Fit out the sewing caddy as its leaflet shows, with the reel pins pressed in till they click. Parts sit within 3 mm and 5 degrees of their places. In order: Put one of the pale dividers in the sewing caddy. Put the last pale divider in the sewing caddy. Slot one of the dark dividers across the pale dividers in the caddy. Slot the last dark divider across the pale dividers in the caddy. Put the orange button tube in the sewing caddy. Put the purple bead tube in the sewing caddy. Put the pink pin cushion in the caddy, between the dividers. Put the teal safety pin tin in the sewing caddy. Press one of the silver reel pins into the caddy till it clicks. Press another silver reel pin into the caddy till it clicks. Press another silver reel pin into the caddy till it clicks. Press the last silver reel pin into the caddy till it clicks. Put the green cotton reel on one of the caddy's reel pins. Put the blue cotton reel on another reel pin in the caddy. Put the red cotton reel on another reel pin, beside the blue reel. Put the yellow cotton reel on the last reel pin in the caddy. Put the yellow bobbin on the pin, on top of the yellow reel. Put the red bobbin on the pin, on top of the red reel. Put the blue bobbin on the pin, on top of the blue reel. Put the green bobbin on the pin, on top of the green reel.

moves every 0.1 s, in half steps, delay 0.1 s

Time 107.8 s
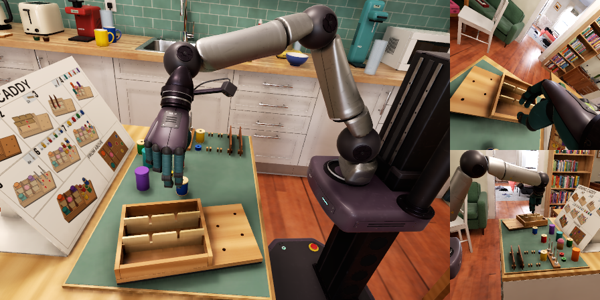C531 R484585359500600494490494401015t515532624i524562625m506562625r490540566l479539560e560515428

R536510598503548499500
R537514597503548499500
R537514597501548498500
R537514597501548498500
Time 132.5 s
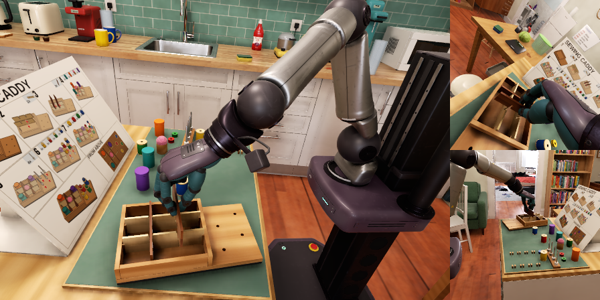C531 R486588340491600502403491479000t515541625i524554625m506555626r490543556l478542551e568509415

hold
R502502501500502500500
R502506501501504498500
R502510501501506498500
R502512501503504499500
R502512501503502499500
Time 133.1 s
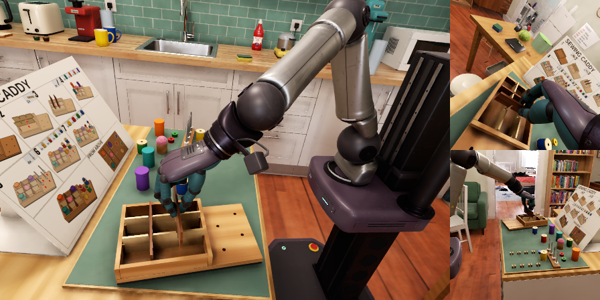C531 R486589340492600502402492481000t515541625i524554625m506555626r490543556l478542551e567510414

R502514501504500500500
R502514501t504523490i496487495m499489494
R501514503
R504512502
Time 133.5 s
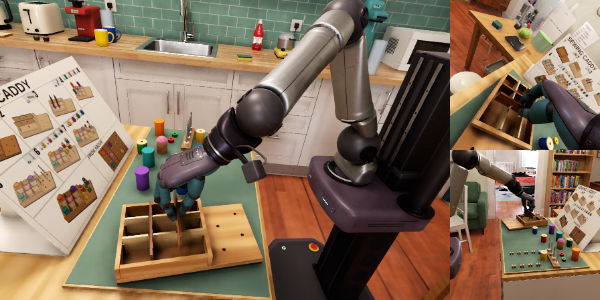C531 R486592340492600505402493481000t515541625i524554626m507555626r490543556l478542551e566510413

R503510499
R504506497
R504506497496500500500
R502506501494500499500
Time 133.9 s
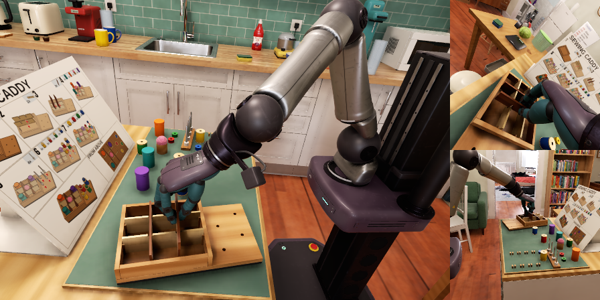C531 R486594340492600505402493481000t515541625i523554626m507555625r490543556l478542551e566511412

R502506505494500499500
R501506507494500499500
R500508504
R500510504
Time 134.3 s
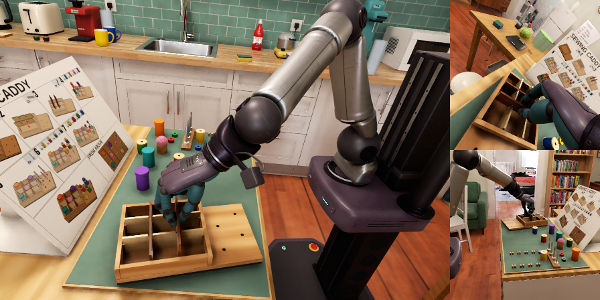C531 R486595340492600502402493481000t515541625i523554626m507555625r490543556l478542551e566511413

R501514503498500499500
R503514504
R503514504
R501514503
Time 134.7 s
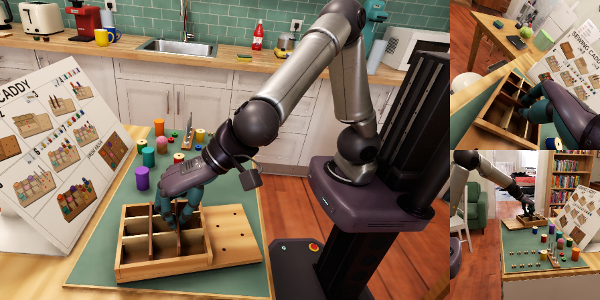C531 R486597340493600500402493481000t515541625i523554626m507555625r490543556l478542551e565511413

R501514503
R501512503
R502510501
hold
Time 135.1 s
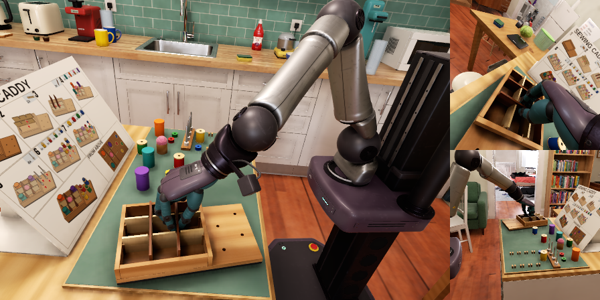C531 R486600340493600500402493481000t515541625i523554626m507555625r490543556l478542551e564512412

hold
hold
hold
Rt502512496i499493498m499494498
Rt500499500i500499500m500499500
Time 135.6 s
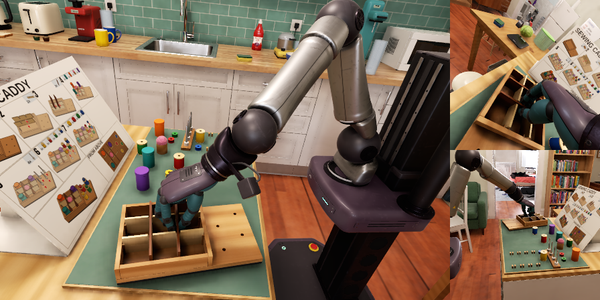C531 R486601340493600500402493481000t515541625i523554626m507555625r490543556l478542551e564512412

Rt500498500i500502500m500502500
Rt500496500i500504500m500504500
Rt500492499i500509499m500509499r500499502l500499501
Rt500492499r500497503l501497503
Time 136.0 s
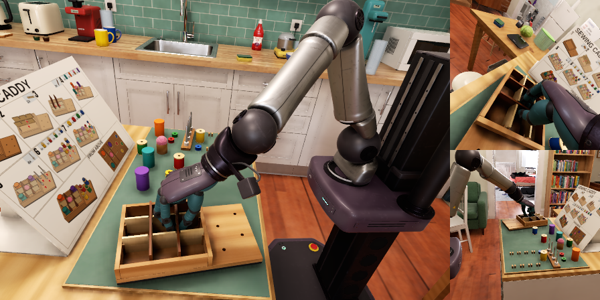C531 R486601340493600500402493481005t515537625i524557626m506558626r490543556l478542551e564512412

Rt500495500i500504500m500503500r500498506l501498505
Rr500499504
R503488504i500499500
R501472503t500501500r500501504l500501503
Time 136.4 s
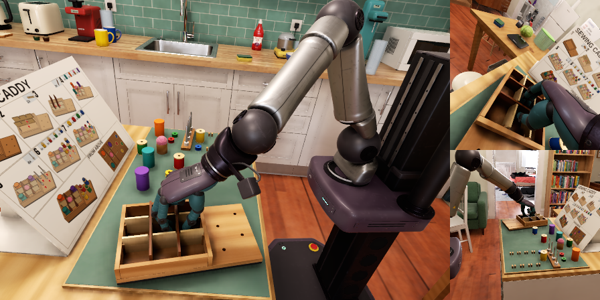C531 R486601340493600500402493481017t515531625i524563626m507563626r490541561l478539555e564512412

R501450503
R500430504r500500502l500500503e516490520
R496420525r500500502
R487422554499500497500r500499501
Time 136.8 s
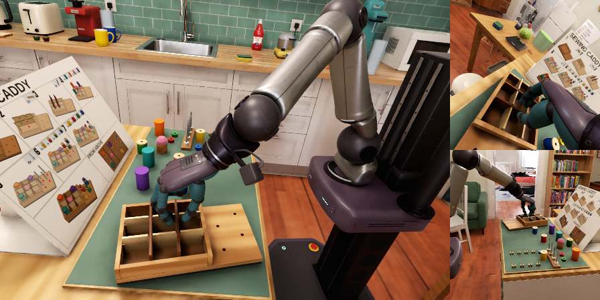C531 R486593340493600500402493481015t515532625i524562626m507562626r490541565l478540559e566511414

R476436587
R469458613499498497500r500499501
R464480626
R463496632499498497500e524496556
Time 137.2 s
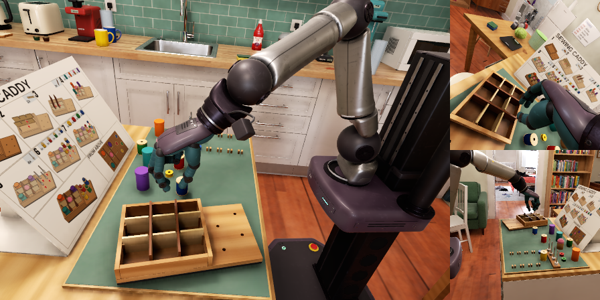C531 R482583354494600500402494481015t515532625i524562626m507562626r490540566l478539559e572508421

R463504634e515500558
R462508636499498497500
R462512636
R462514636501498498500
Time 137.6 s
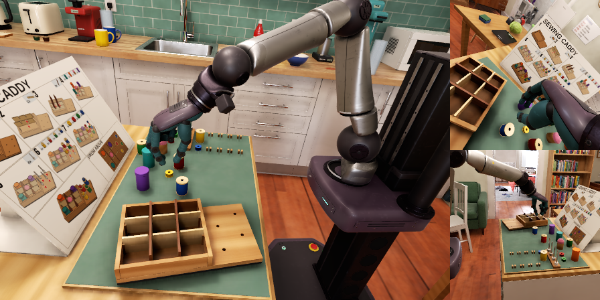C531 R476584376495600500402495480015t515532625i524562626m507562626r490540566l478539559e575507430

R462512634501498498500
R462512634
R462512634499498497500e488528573
R462512634e485534578
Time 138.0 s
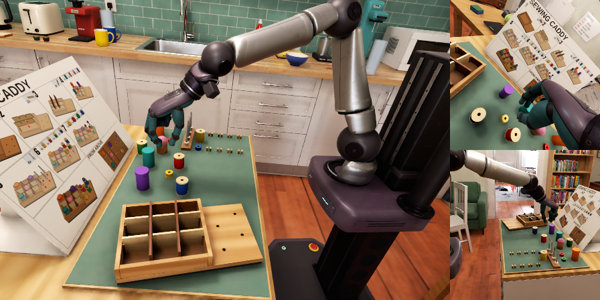C531 R469586397497600500402497479015t515532625i524562626m507562626r490540566l478539559e575509439

R462512636
R464512635501500498500
R462512634501500498500
R462512634499498497500
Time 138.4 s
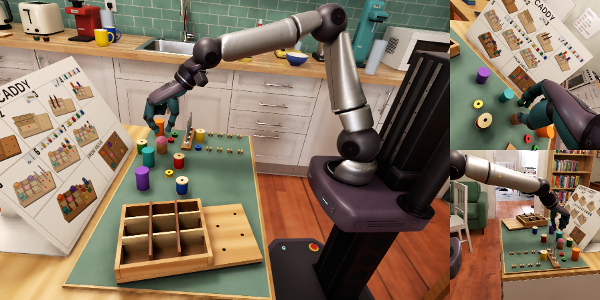C531 R463589419498600500402498478015t515532625i524562626m507562626r490540566l478539559e573515452

R463514630499498497500
R465512624e479554566
R469510608501500498500e480550555
R476508592e482544542
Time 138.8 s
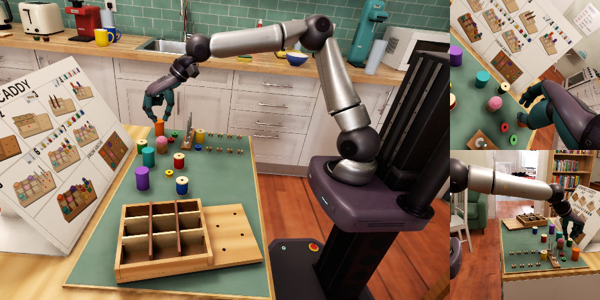C531 R457591440499600499403499477015t515532625i524562626m507562626r490540566l478539559e569523463

R483506566e485530528
R492504536e492518514
Re494508506
hold
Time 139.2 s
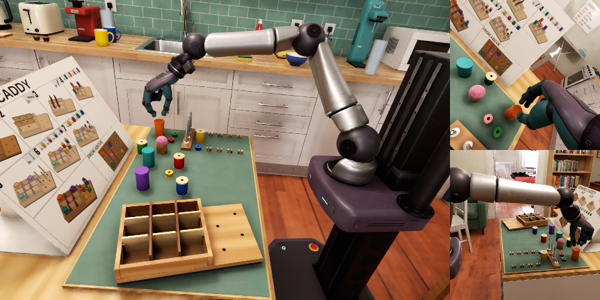C531 R454592451500600500403500477015t515532625i524562626m507562626r490540566l478539559e567529469

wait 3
R503498499500498500500
R502498496
hold
R502498496
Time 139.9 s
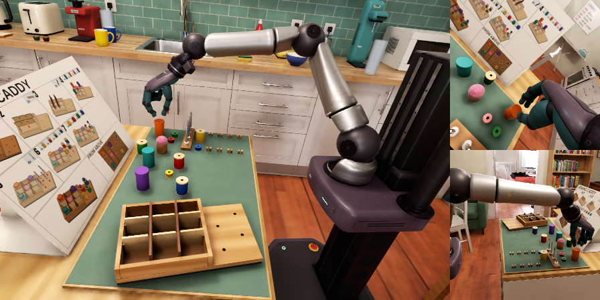C531 R454592451500600500403500477015t515532625i524562626m507562626r490540566l478539559e567529469

R502498496
hold
hold
hold
R503510499t500490500i500510500m500510500
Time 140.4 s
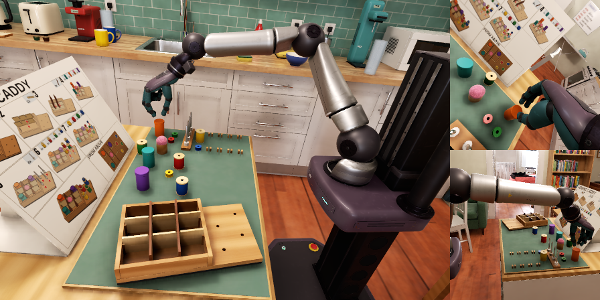C531 R453592450500600500403500477015t515532625i524562626m507562626r490540566l478539559e567529469

R503522499t500485500i500515500m500515500
R503532499
R503532499
R503530499
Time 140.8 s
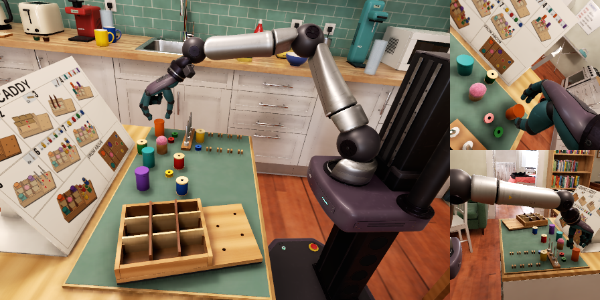C531 R454596450500600500403500477043t515518625i524576626m507576626r490540566l478539559e567529469

R503524499
hold
hold
hold
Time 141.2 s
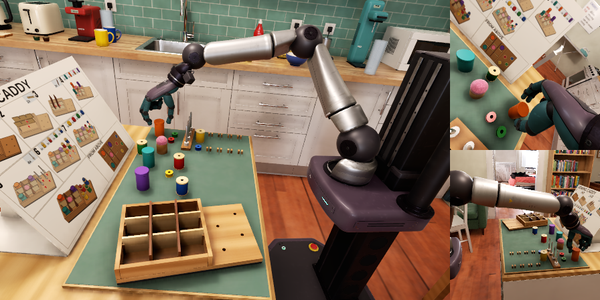C531 R454600450500600500403500477045t515517625i524577626m507577626r490540566l478539559e566530470

hold
Rt500506500i500495500m500494500
hold
Rt500506500i500494500m500494500
Rt500505500i500494500m500494500
Rt500505500i500494500m500494500
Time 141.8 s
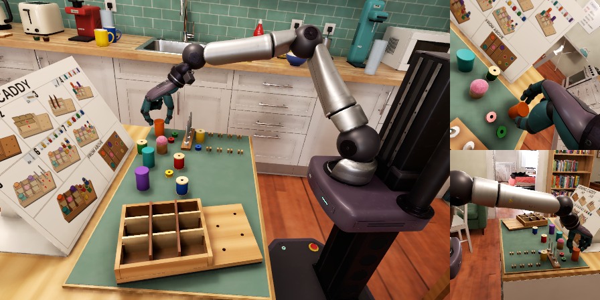C531 R454600450500600500403500477034t515522625i524572626m507571626r490540566l478539559e566530470

Rt500505500i500494500m500494500
Rt500500499i500494500m500499500
Rt500506498i500498499m500497498r500500499
Rt501513497i499496499m500495498r500500498l501500498
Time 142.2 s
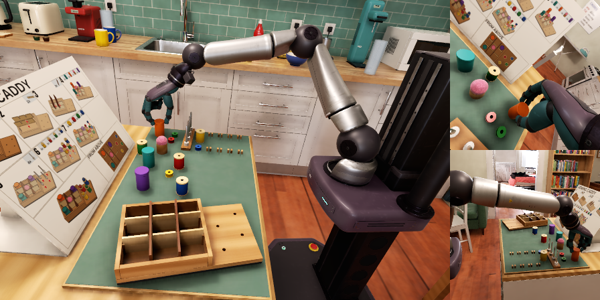C531 R454599450500600500403500477028t515524625i524567626m507568626r490540566l478539559e566530470

Rt502520495i499494498m499492497r500500497
R502492501i499493498r500500497l501501497
R502478501t501517496i499492498m499491497r500500497
R501458498m500491497r500500497l500500498
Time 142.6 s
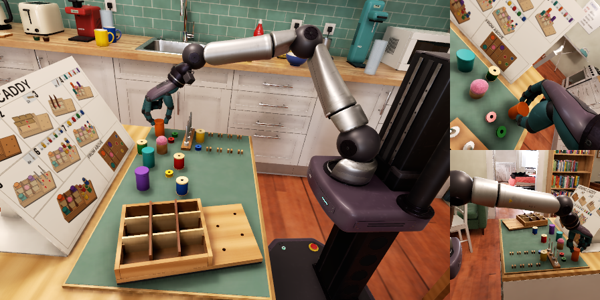C531 R454599450500600500403500477026t515526624i524567626m506567626r490540564l479540557e566530470

R502440492500502500500r500500497l500500498
R504432475r500500497l500500498
R508432450
R511440420r500501497l500501498
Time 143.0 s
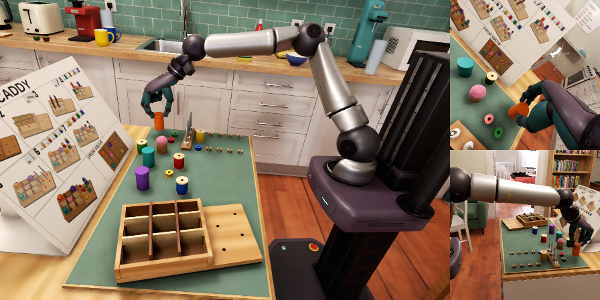C531 R454592449500600500403500477026t515526624i524567626m506567626r490540560l479540554e567528468

R514454392
R515470374e500464445
R516484364r500501499l500501498e494468443
R518492360e491472441
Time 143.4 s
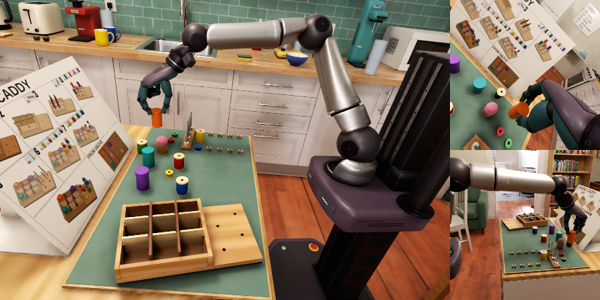C531 R455584434500600500403500477026t515526624i524567626m506567626r490541557l478541552e568522460

R517496357e489474435
R517498357r499501499e487476434
R517498357e483480434
R519500358e481484433
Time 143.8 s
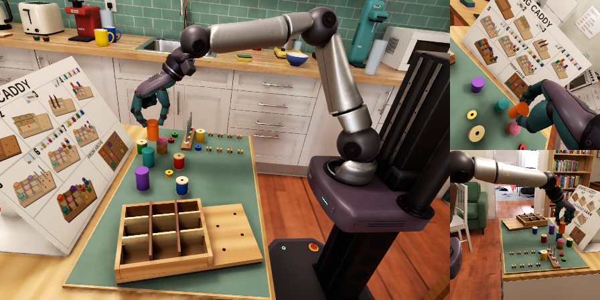C531 R458583411500600500403500478026t515526624i524567626m506567626r490541557l478542551e566517449

R518500360e479490432
R518498360e477494433
R518498360e473498431
R516498359e469502431
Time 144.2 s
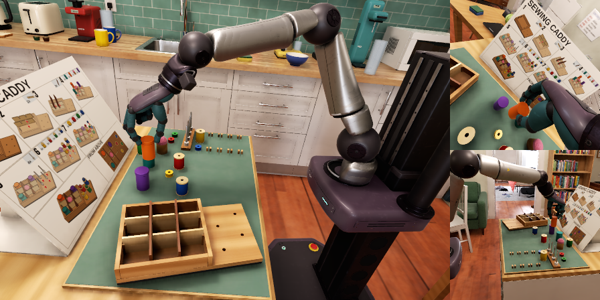C531 R460583388500600500403500477026t515526624i524567626m506567626r490542556l478542551e563515439

R516500359e468508428
R518500364499502502500e467512430
R518500373
R515498390
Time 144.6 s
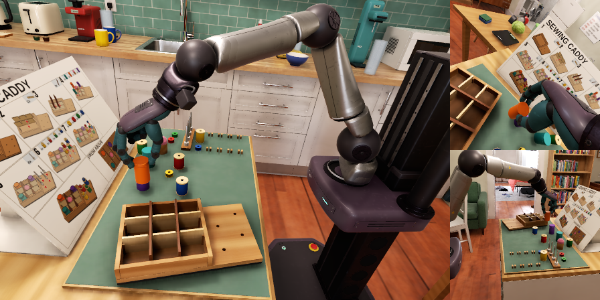C531 R462583365500600500403500478026t515526624i524567626m506567626r490542556l478542551e558516427

R511498411
R509498437t500516496i498491497r500501500
hold
R504498488500500500500
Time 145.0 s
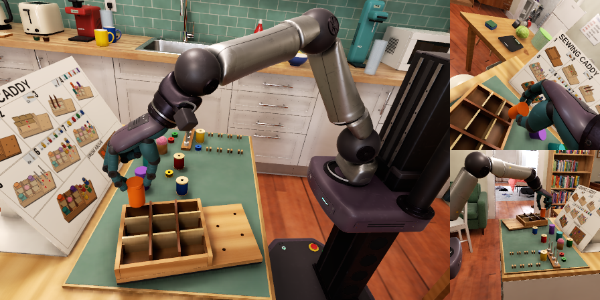C531 R464583348500600500402500478026t515526624i524567626m506567626r490542556l478542551e555518418

R503498499
hold
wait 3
R502498505
hold
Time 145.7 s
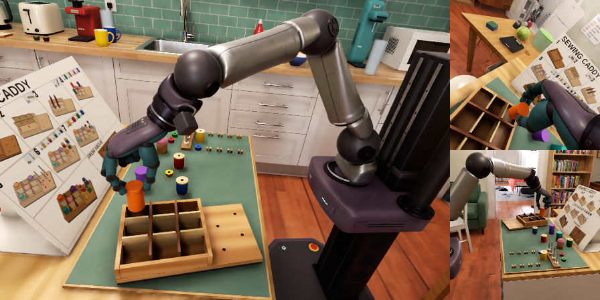C531 R465583347500600500402500478026t515526625i523566625m506567626r490543556l478542551e554518417

hold
hold
hold
R502512501
R504526502
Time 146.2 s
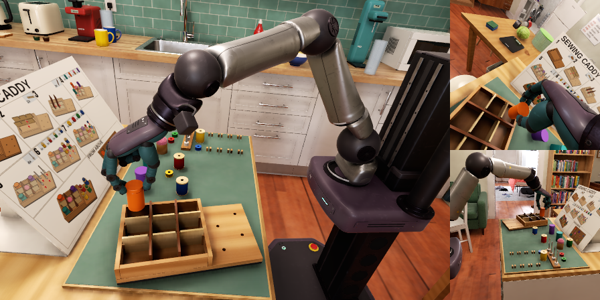C531 R465583347500600500402500478026t515526625i523566625m506567626r490543556l478542551e554518417

R504540502
R503544504
R501542503
R501538503
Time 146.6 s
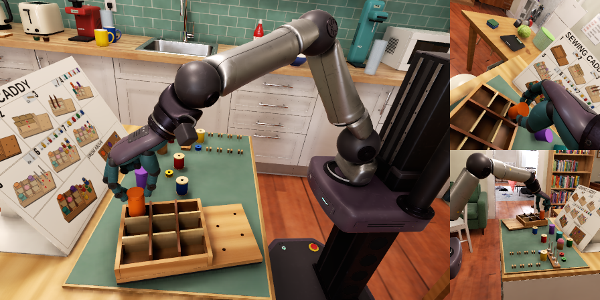C531 R465589347500600500402500478026t515526625i523566625m506567626r490543556l478542551e553519417

R502530501
R503524504
hold
hold
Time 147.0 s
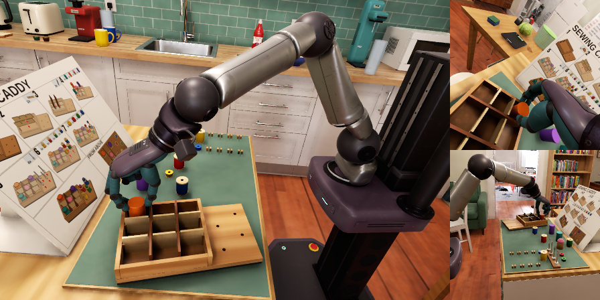C531 R465595347500600500402500478026t515526625i523566625m506567626r490543556l478542551e552519416

hold
Rt501513497i499494499m500494498
Rt500504499i500498499m500498499
Rt500499500i500501500m500501500
Rt500497500i500503500m500503500
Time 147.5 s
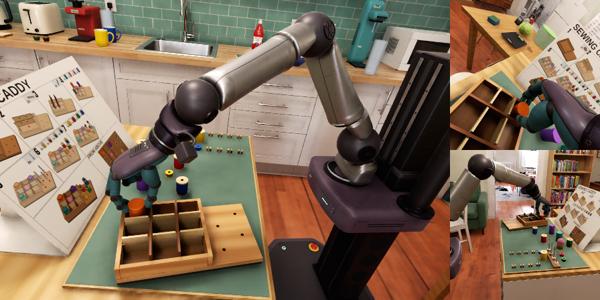C531 R465595347500600500402500478027t515525625i524567625m506568625r490543556l478542551e552519416

R502500501t500495500i500505500m500505500
Rt500492500i500510500m500509500r500499502l500498504
Rt500494500i500507500m500507500r500498506l500499503
Rm500504500r500499504l501498506
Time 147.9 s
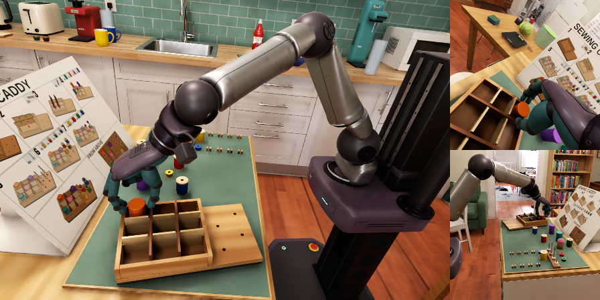C531 R465596347500600500402500478041t515518625i524574625m506575626r490542557l478541552e552520416

hold
Rt501500500r500500502l500500503
R501496503l500500502
R501484503r500500502l500500502e496500507
R502468505r500500502e500498509
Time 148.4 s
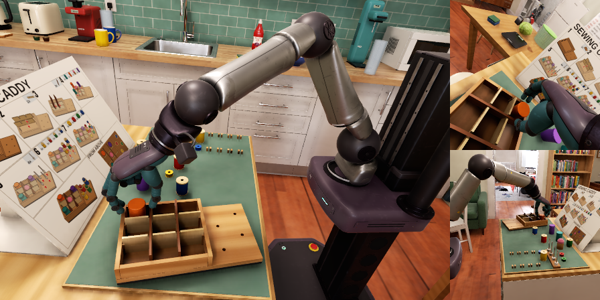C531 R465595347500600500402500478045t515517625i524576625m506577626r490541562l478540557e552520416

R500452513r500500502
R497444528r500500502
R491454554l501499501
R484472580r500499501
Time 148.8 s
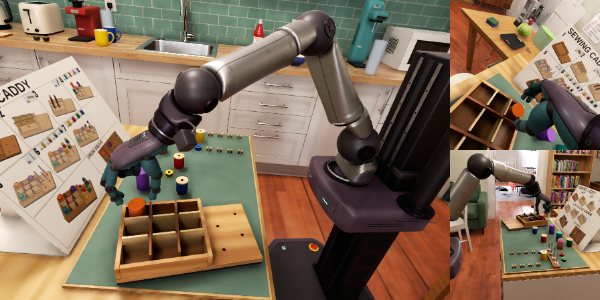C531 R464589348500600500402500478045t515517625i524576625m506577626r490541564l478540559e553518418

R481496603r500499501
R478512613
R479524616e508502561
R479526607500498500500
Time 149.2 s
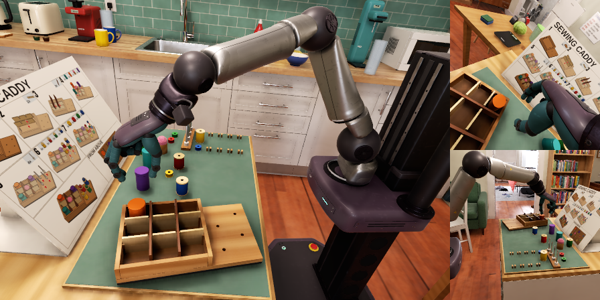C531 R461587363500600500402500478045t515517625i524576625m506577626r490540566l479539560e556517425

R483524591
R488518573
R493510546
hold
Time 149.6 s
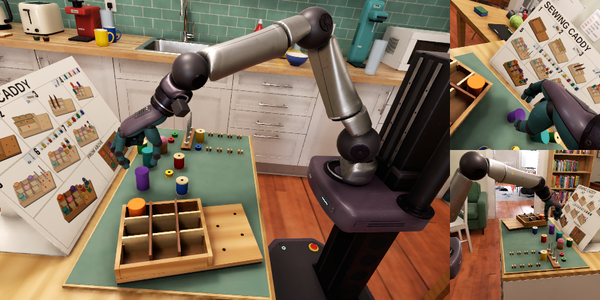C531 R458591379500600500403500478045t515517625i524576625m506577626r490540566l479539560e557518434

R500502509
hold
hold
hold
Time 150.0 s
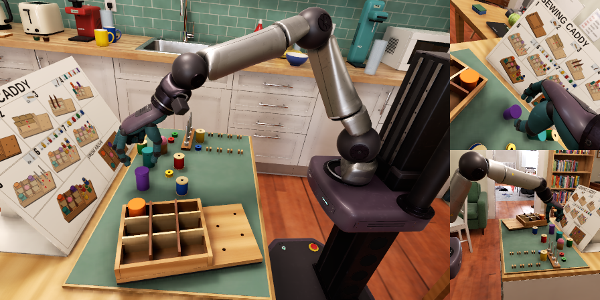C531 R458592381500600500403500477045t515517625i524576625m506577626r490540566l479539560e557518435

R503510499
R504522500
R505532498
R504534500
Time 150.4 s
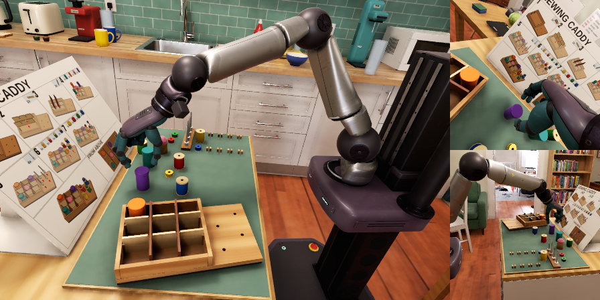C531 R458594381500600500403500477045t515517625i524576625m506577626r490540566l479539560e557518435

R502530501
R502524501
R502514501
hold
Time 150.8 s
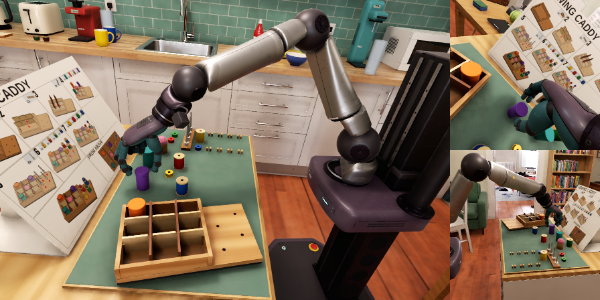C531 R458599381500600500403500477045t515517625i524576625m506577626r490540566l479539560e556519435

hold
hold
Rt500505500i500495500m500495500
hold
Rt500505500i500495500m500494500
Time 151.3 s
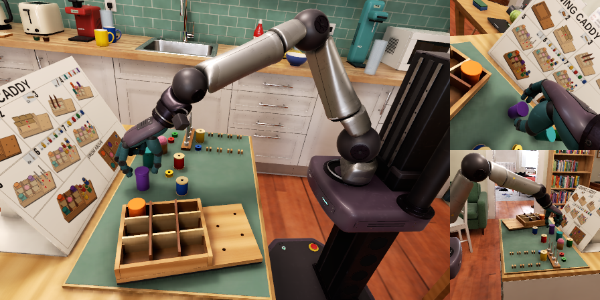C531 R458600381500600500403500477040t515519625i524574625m506575626r490540566l479539560e556519434

Rt500505500i500495500m500494500
Rt500504500i500495500m500494500
Rt500505500i500495500m500494500
Rt499500500i500495500m500497500
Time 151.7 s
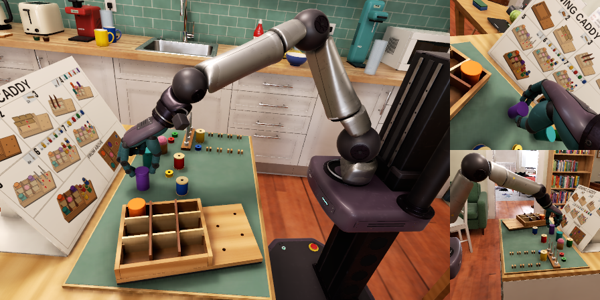C531 R458600381500600500403500477029t515523625i524568625m506568626r490540566l479539560e556519434

Rt500506499i500498500m500497499
Rt501513497i499496499m500495498r500500497l500500498
Rt502519495i499495498m500493497l501500497
R502498501t501517496i499494498r500500497
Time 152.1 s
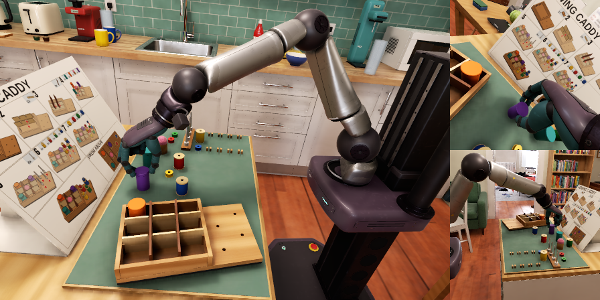C531 R458600381500600500403500477027t515525625i524567626m506567626r490540564l479539559e556519434

R502486501t501517496i499491498m500491497r500500497l501501497
R505474498r500500497
R514460491l500500498
R526454482r500500497l500500498
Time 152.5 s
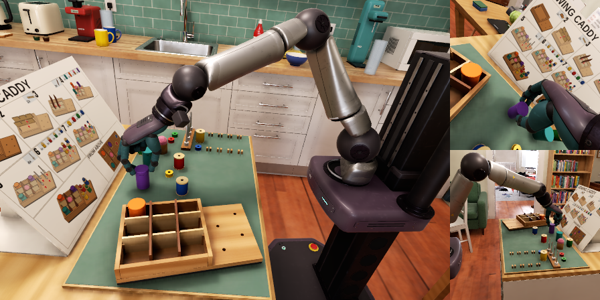C531 R458597381500600500403500478026t515525624i524567626m506566626r490540561l479539555e556518434

R540452467e527480492
R554454454500498500500r500501497l500501498
R568458441
R580460431
